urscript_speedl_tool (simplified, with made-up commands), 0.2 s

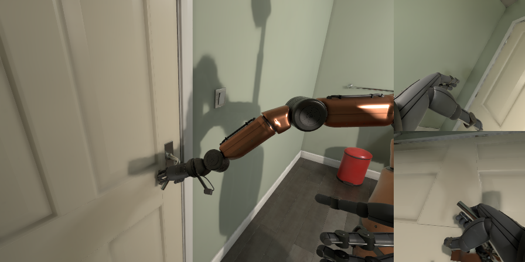R -101 465 640, -39 75 53, -91 -24 -33, 43, tips 13 12 105, 18 68 105, 3 67 105, -10 67 102. L 156 187 188, -89 10 45, 46 17 87, 81, tips 13 10 103, 18 -89 104, 3 -89 105, -11 -90 102. Camera 1404, 0 38 93, 100 -1 0

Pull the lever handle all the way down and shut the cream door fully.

right: speedl(in_tool([0.000, 0.000, 0.000, 0.00, 0.00, 0.00]), a=5)
right: rq_move(132)
right: set_thumb([0.000, 0.000, 0.000])
right: set_index([0.000, 0.000, 0.000])
right: set_middle([0.000, 0.000, 0.000])
right: set_ring([0.000, 0.000, 0.000])
left: speedl(in_tool([0.000, 0.000, 0.000, 0.00, 0.00, 0.00]), a=5)
left: rq_move(0)
left: set_thumb([0.000, 0.000, 0.000])
left: set_index([0.000, 0.000, 0.000])
left: set_middle([0.000, 0.000, 0.000])
left: set_ring([0.000, 0.000, 0.000])
